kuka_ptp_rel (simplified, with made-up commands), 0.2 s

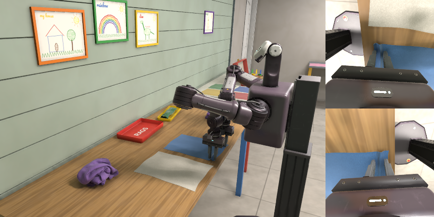R joints 107 29 -114 136 -69 -1 103, 291 -94 793, 0 -1 -100, -100 0 0, 25. L joints 107 28 -114 136 -68 -1 105, 286 88 794, 0 0 -100, 100 0 0, 20. Torso joints 612. Base. Camera -147 1338 1486, 49 -82 -31, -86 -52 0

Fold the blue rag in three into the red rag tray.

R: PTP_REL {A1 0.09, A2 0.34, A3 0.12, A4 0.09, A5 0.07, A6 0.24, A7 -0.22}
R: GRIP(22.0)
L: PTP_REL {A1 -0.11, A2 0.10, A3 -0.18, A4 -0.14, A5 0.07, A6 -0.18, A7 -0.28}
L: GRIP(16.9)
